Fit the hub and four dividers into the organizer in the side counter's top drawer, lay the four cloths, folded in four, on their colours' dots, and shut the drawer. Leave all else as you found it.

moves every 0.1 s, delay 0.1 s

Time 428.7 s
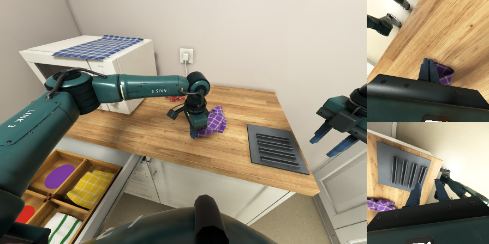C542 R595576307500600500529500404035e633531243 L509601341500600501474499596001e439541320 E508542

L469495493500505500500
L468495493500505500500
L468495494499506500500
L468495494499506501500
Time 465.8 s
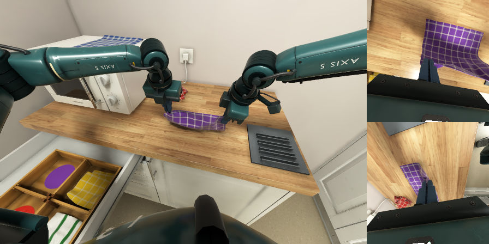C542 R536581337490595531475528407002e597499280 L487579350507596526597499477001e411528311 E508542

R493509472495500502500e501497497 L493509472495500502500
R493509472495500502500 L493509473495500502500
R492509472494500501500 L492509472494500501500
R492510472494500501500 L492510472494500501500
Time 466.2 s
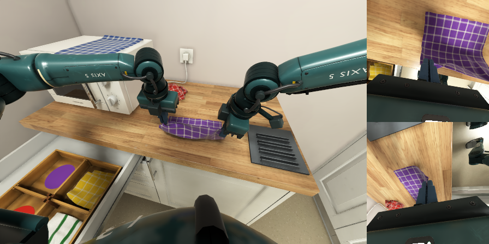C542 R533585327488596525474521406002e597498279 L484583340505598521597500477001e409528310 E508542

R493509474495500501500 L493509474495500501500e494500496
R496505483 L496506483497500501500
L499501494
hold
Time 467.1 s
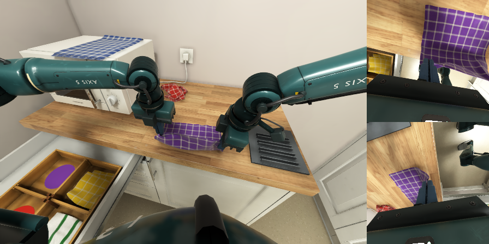C542 R531587318487597520474516405002e597498279 L482586331504599515597500477001e405529308 E508542

R498503492 L498502492
L499501497
hold
hold
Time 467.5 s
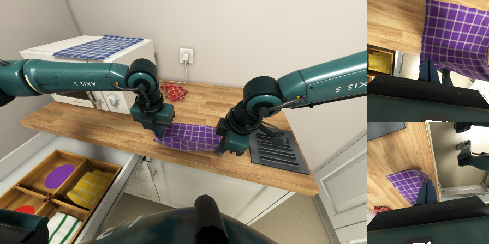C542 R530588315487597518474514405002e597498279 L481586329503599513597500477001e405529308 E508542

hold
hold
hold
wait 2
R501500504498499500500 L500500503499500500500
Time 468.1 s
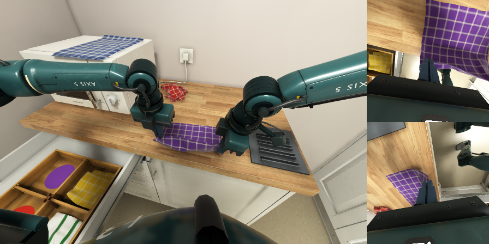C542 R530588315487597518474514405002e597498279 L481586329503599513597500477001e405529308 E508542

R502500509497497500500 L501500508498499500500
R504501514496496500500 L502501512496497501500
R505501518495496500500 L502501515495496501500
R505500519494496500500 L502500515495497501500
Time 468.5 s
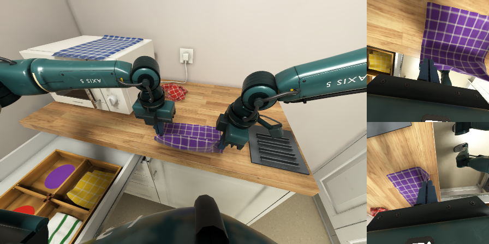C542 R532589320486598513478510403002e598501280 L482587332502600509598500480001e407530309 E508542

R505500519494495500500 L501500516495497501500
R505501519494495500500e495509509 L502501516495497502500
R505502519495496500500e494509510 L502503517496497501500
R504506518495498500500 L502507516497498501500
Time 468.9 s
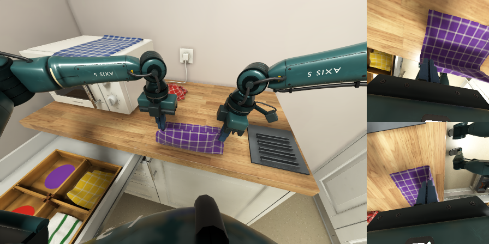C542 R534589328486599503484501401002e598506284 L483587339500600501599500484001e411530312 E508542

R503510517495499500500 L501510516
R502512516494500500500 L502512516
R502512516494500501500 L502512516
R502512516495500501500 L502512516
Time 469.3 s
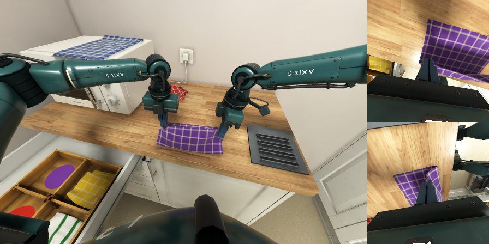C542 R535593335485599495486492401002e595512289 L483591346499600499599501485001e415532314 E508542

R502512516495500501500 L502511516
R502511516494500501500 L502512516
R502512516494500501500 L502513515
R502513515494500501500 L502513515
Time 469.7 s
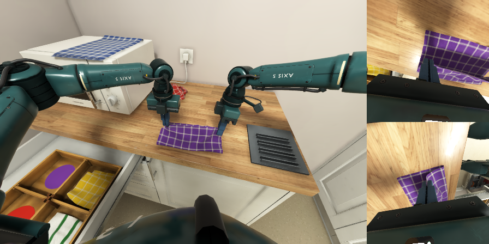C542 R536599343484598485486483403002e589522295 L484597354499600500599501485001e420536316 E508542

R502513515494500501500 L503513515
R502513515494500501500 L502513515
R502513515493500501500 L502512514
R501510512494500501500 L501510511
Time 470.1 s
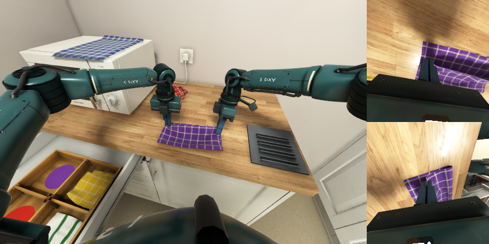C542 R537605349482595475486473405002e582531300 L485603360499600500599500485001e424539317 E508542

R501507507496500500500 L501507507
R500503503 L501503503
hold
hold
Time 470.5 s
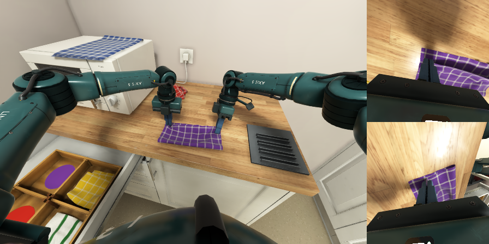C542 R537607351482594472486469406002e578534301 L486604362500600500599500485001e425540318 E508542

R501500500
hold
hold
hold
L500502505
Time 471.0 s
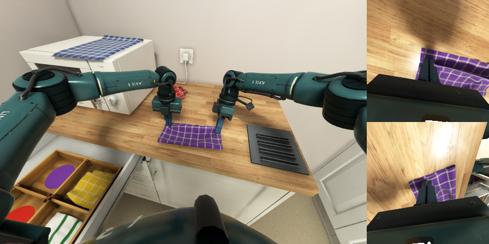C542 R538607351482594472486470406002e578534301 L486604362500600500599500485001e425540318 E508542

R499500500 L501504508
L502503506500500501500
L501501502
hold
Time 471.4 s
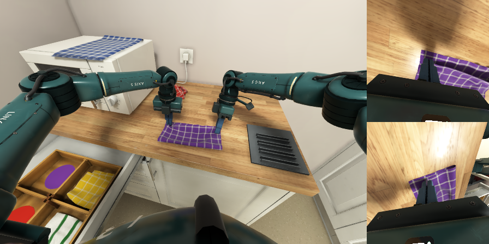C542 R537606351482594472486470406002e578534301 L486605364499600500599501485001e428541318 E508542

hold
R500500500500500500510 L500500500500500500510
R501499502 L499500500
R501497505500500500517 L498500500500500500516
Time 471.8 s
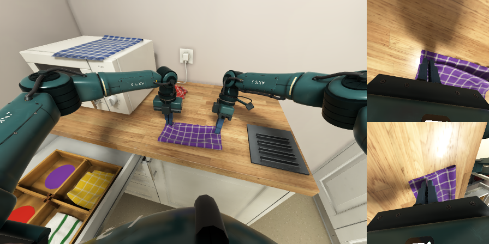C542 R537606351482594472486470406007e578534301 L486605364499600500599501485009e428541318 E508542

R500498505
R500499506 L499500501
R501500508 L499499503
R502500511 L498499505
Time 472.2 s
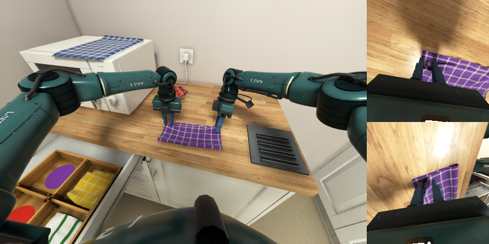C542 R538606354482594472486470406020e575535302 L485605365499600500599501486020e427541318 E508542

R502501513 L497499507
R501501514 L496499508
R502500515 L496498508
R502499514 L496497508
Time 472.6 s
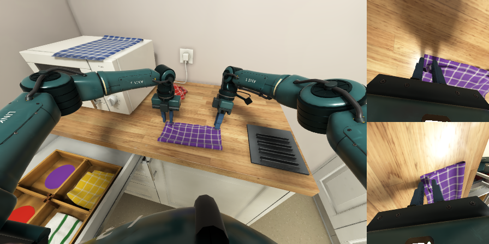C542 R539606360482594472486469406020e567540304 L484605368499600500599501485020e428541318 E508542

R501493511503500500500 L498492505
R501486508506500499500 L499485502
R502475506510501498500 L501474500
R501471504512500498500 L500470500
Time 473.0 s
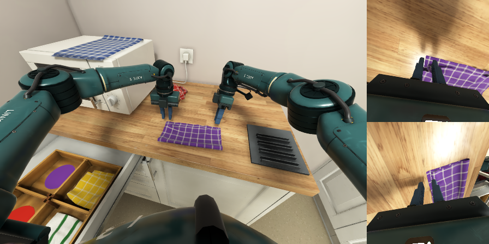C542 R539600364483596480486477404020e568536303 L483598369499600500599501485020e428538318 E508542

R500479502508500499500 L500480500
L500493500
hold
hold
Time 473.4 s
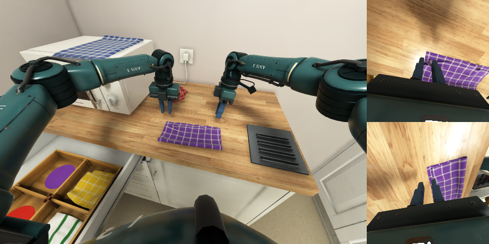C542 R539595364484598487486484402020e573530302 L483593369499600500599501485020e428536318 E508542

R505498494501497500500 L500500498500496500500
R511495489502494499503e519485492 L500501496500491500500
R517492484503491498500 L500502495500487500500
R519490481504489497500 L500502494500484500497e497496499
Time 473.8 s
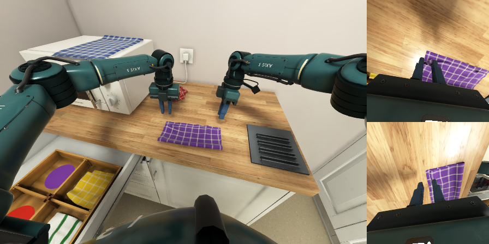C542 R542593361486598488491487401023e577527300 L483593368499600500600501494020e428535318 E508542

R521489479504488497500 L500502494500482500500
R522489478504488497503 L500502493500482499500
R522489478504488497500 L500503493500482499500
R521489479504488497500 L500503493500482500500
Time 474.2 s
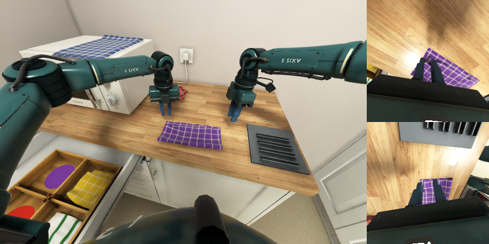C542 R552588351493599493510494401026e593517292 L483594365500600499597501523017e425534317 E508542

R521489479503488497500 L500503493500482500500
R521489479503488497503 L500503494500482500500
R521490479503488497500e522487478 L500503494500483500497
R521490478504488497500 L501503493500483500500
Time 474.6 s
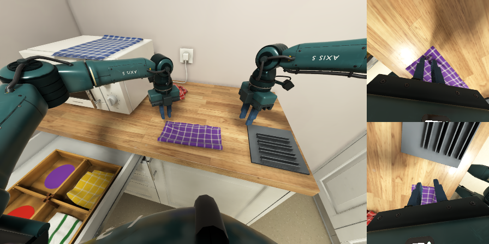C542 R560584343497600497526498403029e601513285 L483595363499600499589501545017e424535317 E508542

R520491477502489498500 L501502493501482500500
R520493475501490499500 L500503493501482500500
R519494474500490500500 L500502494500482500500
R518495474500490500503 L500502494500482499500
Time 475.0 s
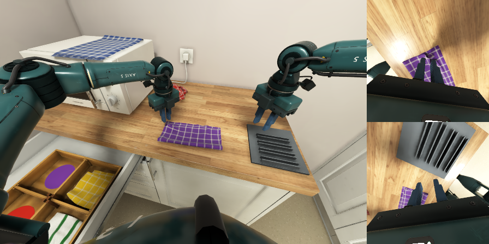C542 R569580331500600501543501410029e613510272 L483597360499600500572501569014e422535317 E508542

R517495474499491500500 L500502493500483499500
R517495473499491499500 L500503493500483500497
R518495473499490499500 L500503493500482500500
R518496474500490500500 L500503494500482500500
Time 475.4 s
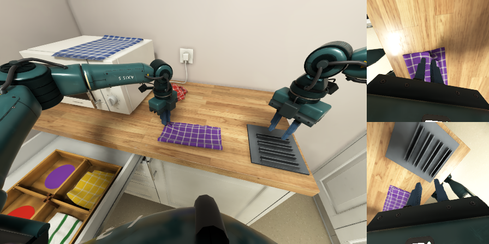C542 R577578320500600500555500417032e621511261 L483598357500600500552500586011e420535316 E508542

R517496474500491500500 L500504495500483500500
R518495473499491500503e518516472 L500506496501482500500
R519495473499490500500e517517470 L500508496501482500500
R518496473500490500500 L500509496501482500500
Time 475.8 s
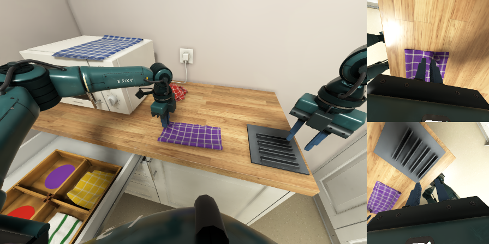C542 R583577310500600500565500424035e627516252 L483600355500600500531500595011e420536316 E508542

R518495473500491500500 L500509496501482499500
R517495475499491500500 L500508496501483499500
R514496480499493500500 L500506497500487500500e500500500
R509497486500495499500 L500505498500491500500e500499500
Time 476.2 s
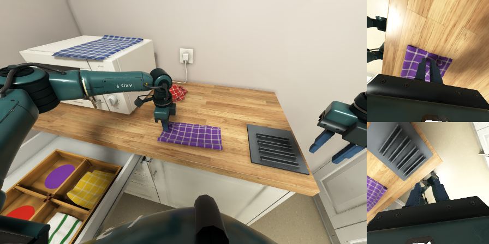C542 R591574298499600500575501434035e634524236 L483604353500600501504499600011e418537316 E508542

R505499493500497499500 L500502499500495500500e500499500
Le500500500
L500500500500500500500
hold
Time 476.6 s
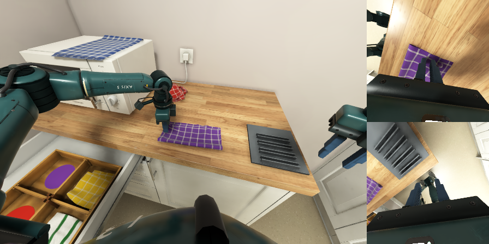C542 R592574296500600500577500436035e634526234 L483604353500600501499499600011e418537315 E508542

hold
hold
L500503501
L500509500
L500511500
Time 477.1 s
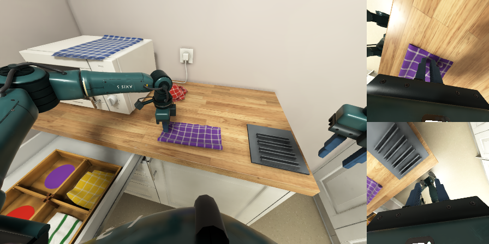C542 R592574296500600500577500436035e634526235 L484605353500600501499499600011e419537316 E508542

hold
L500502500
L500502500
hold
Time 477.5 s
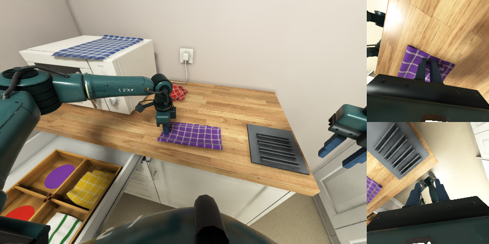C542 R592574296500600500577500436035e634526235 L483607353500600501499499600011e419538316 E508542

L500502500
L500502501500500500509
L500502503
L500502504500500500513
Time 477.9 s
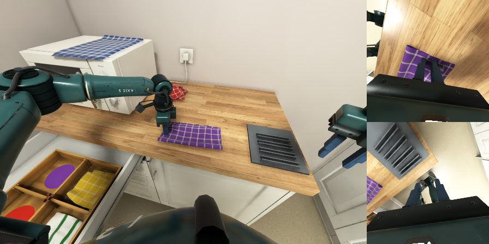C542 R592574296500600500577500436035e634526235 L483608354500600501499499600020e419538316 E508542

L500502504
L500502505500500500509
L500502505
L500502505500500500509
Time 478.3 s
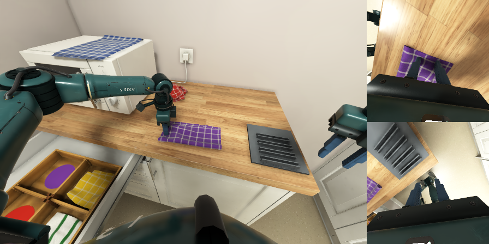C542 R592574296500600500577500436035e634526235 L483608355500600502499498600035e420539316 E508542

L499502505
L499502505500500500509
L500502505
L500502504500500500508
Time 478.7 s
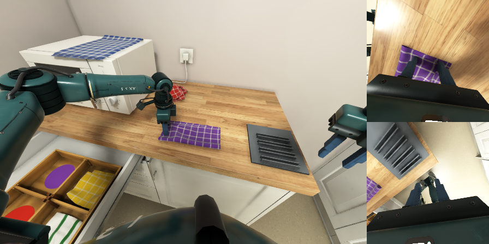C542 R592574296500600500577500436035e634526235 L483607358500600502499498600052e421539316 E508542

L500502504
L500502504
hold
hold
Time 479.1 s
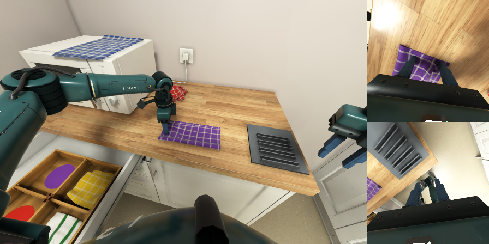C542 R592574296500600500577500436035e634526235 L483607359500600501499499600060e421539317 E508542

hold
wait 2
L500492500499498500500
L500483500499494501503
L504480499500490501500
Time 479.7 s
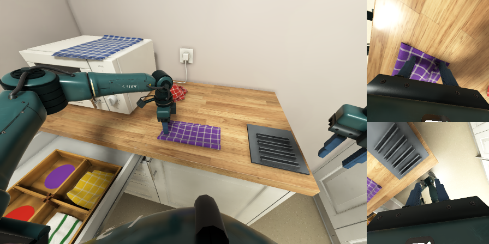C542 R592574296500600500577500436035e634526234 L483604359500600500495500600062e422537316 E508542

L508485497500486500504
L511491496500484500500
L512496496500483500503
L513498496500482500500
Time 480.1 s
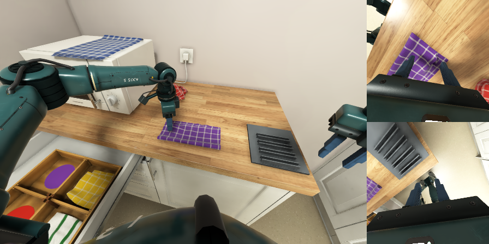C542 R592574296500600500577500436035e634526234 L487600357499600500473500596069e424535317 E508542

L514498495500482500503
L513497495500482500500
L513497496500483499504
L513498496500483499500
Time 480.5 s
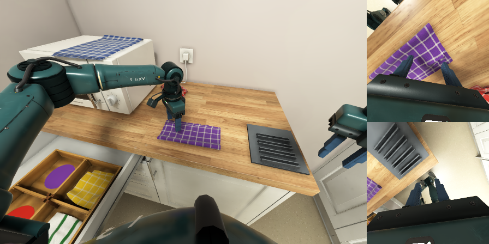C542 R592574296500600500577500436035e634526235 L493599355500600500449500586076e428535318 E508542

L513498496500482500503
L513498496500483500500
L512498496500483500503
L512499495500483500500
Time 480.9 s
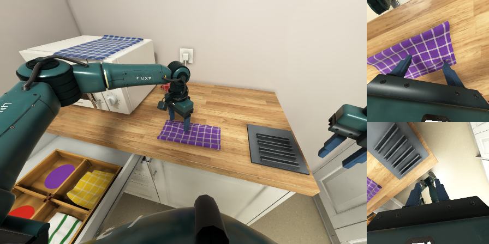C542 R592574296500600500577500436035e634526235 L499598354500600499429500570082e432534319 E508542

L512500495500483500500e510494501
L512502496500483500500e510496501
L511503496500482500505
L511504496501482500500
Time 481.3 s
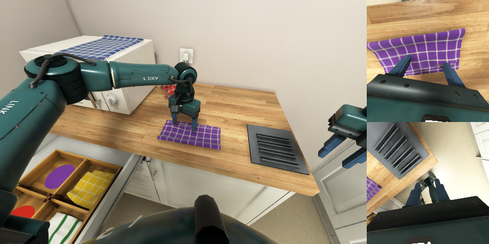C542 R592574296500600500577500436035e634526235 L503599352500600499413500549087e436533319 E508542

L511504497501483500500
L511504496500483500500
L510504496500483499503
L509503497500487499500
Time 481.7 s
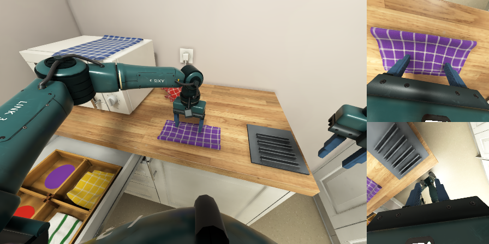C542 R592574296500600500577500436035e634526234 L508600350500600500403500525090e440534320 E508542

L506502498500491500500
L503501499500495500500
hold
hold
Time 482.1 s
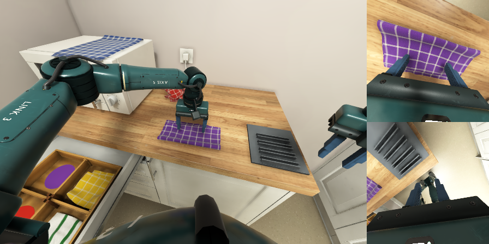C542 R592574296500600500577500436035e634526235 L510601349500600500401500517090e441534320 E508542

L500502500
L500508501500502500500
L499514503500503500500
L499517504500504500500
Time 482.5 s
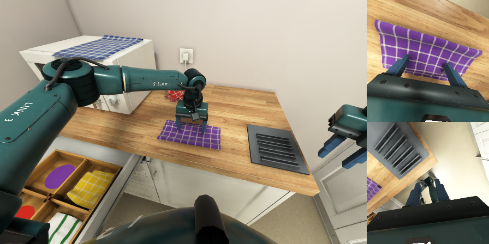C542 R592574296500600500577500436035e634526235 L510604350500600500402500519090e441536320 E508542

L499516504500503500500
L499512503500502500500
L500507501
L499506500
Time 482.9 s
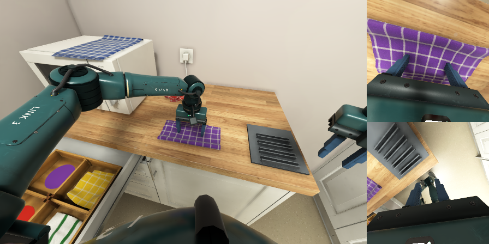C542 R592574297500600500577500436035e634526235 L510608351501600500402501522090e442538320 E508542

L499505500
hold
L499504500500500501495
hold
hold
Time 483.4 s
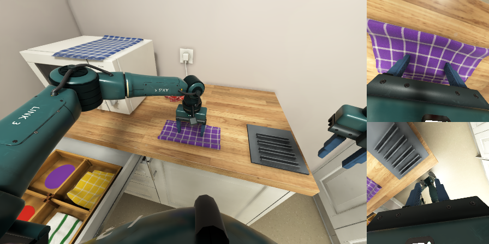C542 R592574296500600500577500436035e634526235 L510608351500600500402500522085e442538320 E508542

L499504500
L499504500500500501495
hold
hold
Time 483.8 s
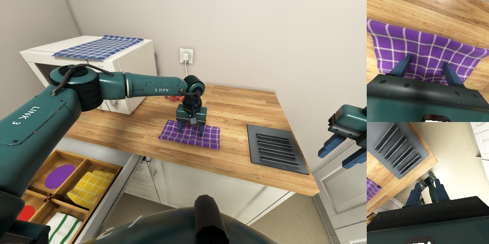C542 R592574296500600500577500436035e634526235 L510608351501600500403500522080e442538320 E508542

hold
L499504500499500501494
R500500500
hold
hold
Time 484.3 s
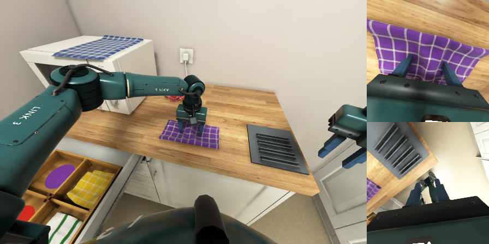C542 R592574296500600500577500436035e634526235 L510608351500600500403501522075e442538320 E508542

L499504500500499500495
hold
L498504500500500501500
hold
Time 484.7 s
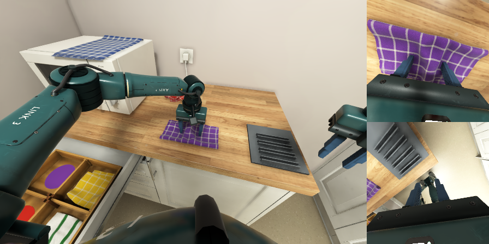C542 R592574296500600500577500436035e634526235 L510608351501600500402501522070e442538320 E508542

L499504500500500501495
hold
hold
hold
L498504500500500500494
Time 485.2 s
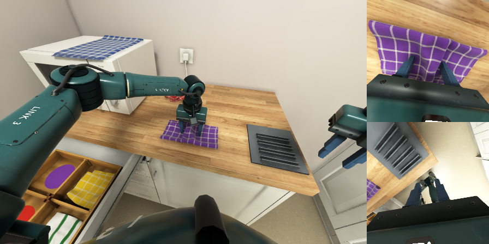C542 R592574296500600500577500436035e634526235 L510608351500600500402500522065e442538320 E508542

hold
hold
L499504500499500501500
L499504500499500501495
